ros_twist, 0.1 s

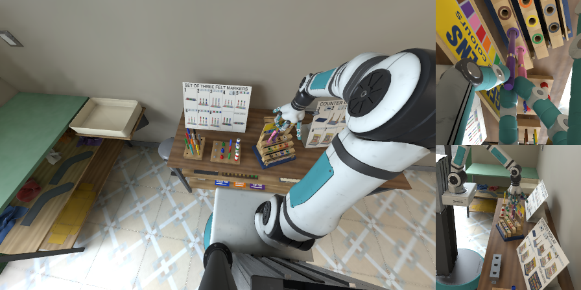R 510 -83 247, 5 6 -100, -59 81 2, 7, tips 0 -11 146, 96 -31 143, 7 9 146, -7 8 146, -92 -30 144. Base. Camera 9 193 844, 51 5 -86, 10 -99 0

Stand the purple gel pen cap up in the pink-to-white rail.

twist: {linear: {x: 0.001, y: -0.003, z: -0.027}, angular: {x: 0.00, y: 0.00, z: 0.00}}
gripper: {position: 0.000}
thumb: {thumb_x: 0.000, thumb_y: 0.000, thumb_z: 0.000}
index: {index_x: 0.000, index_y: 0.000, index_z: 0.000}
middle: {middle_x: 0.000, middle_y: 0.000, middle_z: 0.000}
ring: {ring_x: 0.000, ring_y: 0.000, ring_z: 0.000}
little: {little_x: 0.000, little_y: 0.000, little_z: 0.000}
cmd_vel: {linear: {x: 0.000, y: 0.000}, angular: {z: 0.00}}
